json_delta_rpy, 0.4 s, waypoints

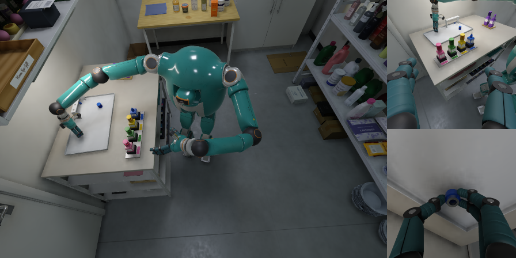R 491 -657 882, 12 -4 -99, 28 96 0, 20, tips 0 -18 145, 12 18 146, -12 18 146. L 459 -7 1097, -16 -87 -47, -97 22 -8, 126, tips 0 75 145, 12 -74 147, -12 -74 147. Base. Camera 793 305 1874, -48 -21 -85, -32 95 -5

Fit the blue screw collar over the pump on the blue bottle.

{"right": {"position": {"x": -17.4, "y": 85.0, "z": 41.9}, "rotation": {"roll": -0.4, "pitch": 2.8, "yaw": 26.0}, "grip": 0.04, "thumb": {"thumb_x": 0.0, "thumb_y": 20.1, "thumb_z": -9.0}, "index": {"index_x": 0.0, "index_y": -16.9, "index_z": -6.0}, "middle": {"middle_x": 0.0, "middle_y": -16.9, "middle_z": -6.0}}, "left": {"position": {"x": -0.5, "y": 0.3, "z": 0.3}}, "base": {"forward": 0.0, "left": 0.1, "turn_left": 0.0}}
